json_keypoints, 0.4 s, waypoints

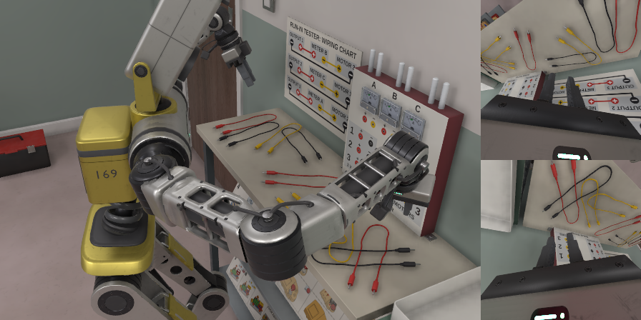R 524 -238 204, 27 41 -87, -83 55 0, 23. L 312 387 244, 44 -15 -88, 31 95 0, 23. Base. Camera 111 -972 798, 10 85 -52, 99 -13 -1
{"right": {"points": [492.0, -287.0, 308.9, 542.5, -250.0, 204.2, 506.3, -225.9, 204.3]}, "left": {"points": [258.7, 404.7, 350.0, 318.7, 407.4, 243.9, 305.2, 366.8, 243.9]}, "base": [0.0, 0.0, 0.000]}

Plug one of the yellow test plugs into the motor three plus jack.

{"right": {"points": [505.9, -160.9, 229.1, 553.2, -112.0, 127.9, 513.9, -93.5, 127.8]}, "base": [-0.3, 0.0, 0.000]}
